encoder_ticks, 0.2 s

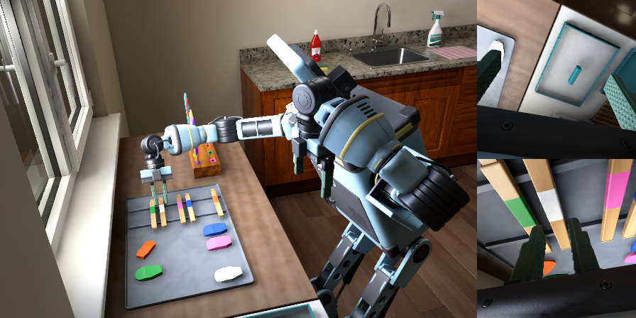R joints 97 47 -62 61 -82 86 110, 621 -357 57, 8 46 -88, -99 17 0, 25. L joints 157 49 -82 108 -49 115 -110, 353 238 385, 0 0 -100, 0 100 0, 110. Torso joints 413. Base. Camera 814 972 903, -32 -83 -47, -92 38 -6
3152,2587,1344,2748,1120,3027,3302,25,3829,2607,1112,3279,1485,3361,802,110,413,0,0,2048

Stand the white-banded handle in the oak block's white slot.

3141,2578,1341,2749,1115,3012,3305,25,3829,2607,1112,3279,1485,3361,802,110,413,0,0,2048
